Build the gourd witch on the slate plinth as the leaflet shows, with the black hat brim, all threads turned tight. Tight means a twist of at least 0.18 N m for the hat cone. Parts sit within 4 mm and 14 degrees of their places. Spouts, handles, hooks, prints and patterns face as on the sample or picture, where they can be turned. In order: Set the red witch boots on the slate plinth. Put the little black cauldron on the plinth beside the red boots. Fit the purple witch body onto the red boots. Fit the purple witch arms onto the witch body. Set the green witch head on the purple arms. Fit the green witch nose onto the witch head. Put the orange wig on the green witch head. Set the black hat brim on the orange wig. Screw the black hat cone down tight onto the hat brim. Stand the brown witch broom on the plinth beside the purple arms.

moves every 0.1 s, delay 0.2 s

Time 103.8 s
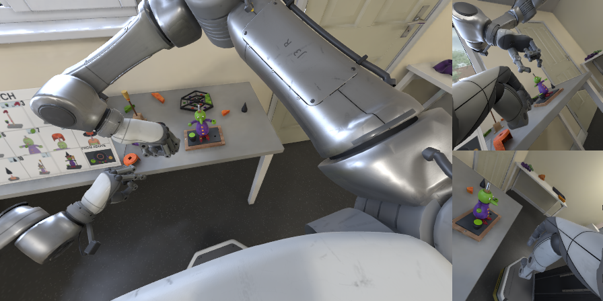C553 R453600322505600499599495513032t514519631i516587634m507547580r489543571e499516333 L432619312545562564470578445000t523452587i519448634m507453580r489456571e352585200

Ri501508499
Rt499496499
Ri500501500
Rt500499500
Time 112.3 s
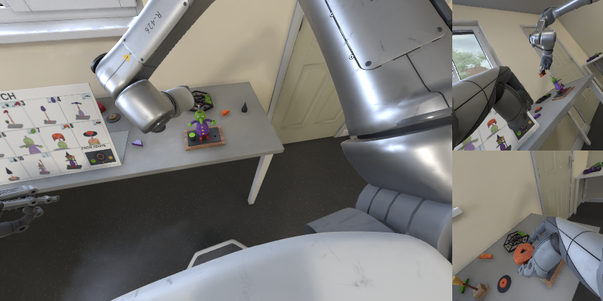C553 R457583363450564558579506561031t513516634i516578635m507548568r489547560e519494333 L388604288545562564470578445000t523452587i519448634m507453580r489456571e352524196

R533510515500510500500t500521496
R523517510501507500500t500521496
R513521505501504500500t500521497
R506520501t500521497
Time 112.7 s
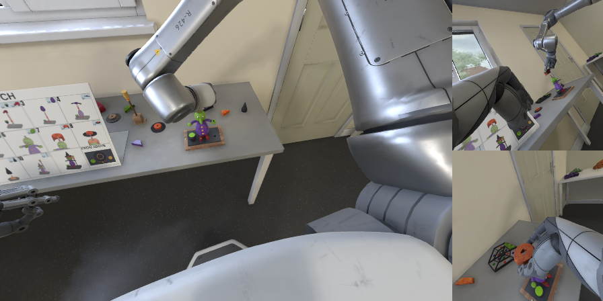C553 R473586371460564565587506548031t513516634i516578635m507548568r489547560e528495337 L388604288545562564470578445000t523452587i519448634m507453580r489456571e352523196

R502513500t499521497
R501507499t499522496
Rt499522496
Rt499522496
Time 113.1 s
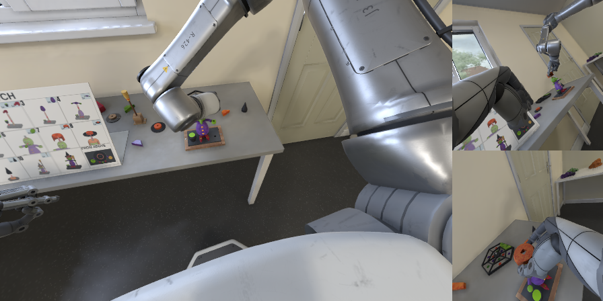C553 R475593372461564566588506546031t513516634i516578635m507548568r489547560e526501340 L388604288545562564470578445000t523452587i519448634m507453580r489456571e352523196

Rt499522496
Rt499522496
Rt499522496
R502501500t499522496
R503504500500501499500t499522496
R502507500t499522496
R501508499t499522496
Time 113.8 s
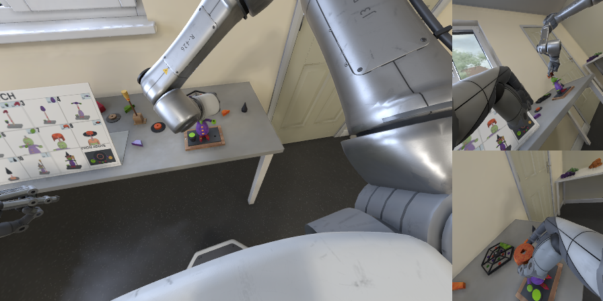C553 R475594372462564566589505546031t513516634i516578635m507548568r489547560e526502340 L388604288545562564470578445000t523452587i519448634m507453580r489456571e352523196

R501509499t499522496
R502509499t499522496
R502509499t499522496
R501508499t498522496
